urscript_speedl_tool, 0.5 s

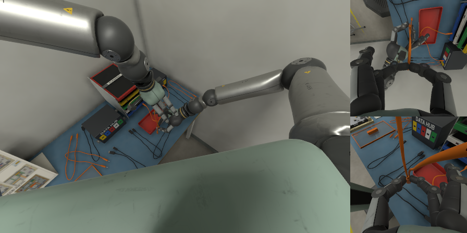R -84 627 280, -78 59 -19, -25 -1 97, 3, tips 0 -13 145, 23 80 144, 0 8 147, -23 80 145. L -67 444 299, 16 98 14, -65 0 76, 0, tips 0 9 130, 23 -78 145, 0 -6 131, -23 -87 141. Base. Camera 756, 0 88 48, 100 0 0

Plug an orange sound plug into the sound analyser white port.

speedl(in_tool([0.044, 0.001, -0.029, 0.14, -0.41, -0.18]), a=5) # right
rq_move(255) # right
set_thumb([0.000, 0.000, 0.000]) # right
set_index([0.000, 0.000, 0.000]) # right
set_middle([0.000, 0.000, 0.000]) # right
set_ring([0.000, 0.000, 0.000]) # right
speedl(in_tool([0.109, 0.095, 0.010, 0.04, 0.12, 0.55]), a=5) # left
rq_move(255) # left
set_thumb([0.000, 0.000, 0.000]) # left
set_index([0.000, 0.000, 0.000]) # left
set_middle([0.000, 0.000, 0.000]) # left
set_ring([0.000, 0.000, 0.000]) # left
set_base([0.000, 0.000, 0.000])
